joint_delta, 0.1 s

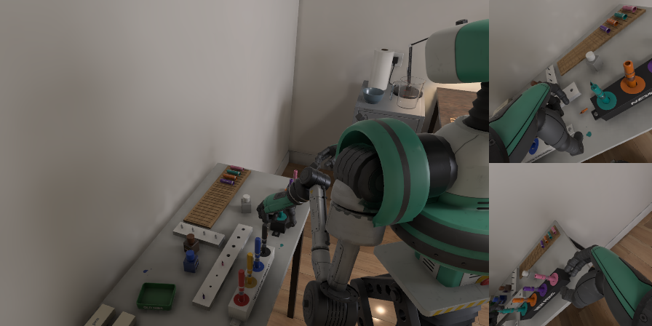R joints 65 15 -79 36 140 -52 4, 584 25 105, -45 84 -30, 86 32 -40, 27, tips 15 26 124, 24 68 125, 6 67 125, -10 40 66, -22 39 60. L joints -13 13 -9 132 -24 -98 63, 349 276 74, -1 0 -100, -57 -82 1, 38, tips 16 -9 117, 16 -81 115, 6 -44 74, -10 -40 66, -22 -39 59. Torso joints 294. Base. Camera -469 573 840, 82 -20 -54, -24 -97 0

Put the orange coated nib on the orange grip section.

R500500500500500500500501t500499500i500500500r500500500l500500500 L499500502492501509503487t501490489i501510493m500500500r500500500l500500500 B500500500
